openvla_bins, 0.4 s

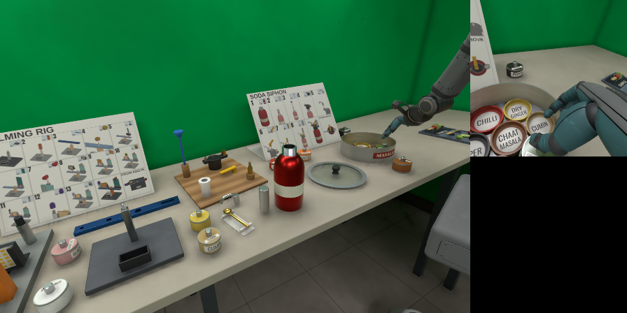R 584 -85 884, -38 66 64, 57 -37 73, 16, tips 13 20 104, 12 60 105, 5 36 58. Base. Camera 415, -8 -91 -40

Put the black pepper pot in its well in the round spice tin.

125 95 191 146 138 152 53 128 128 128 128 127 128 128 128 130 128 128 128
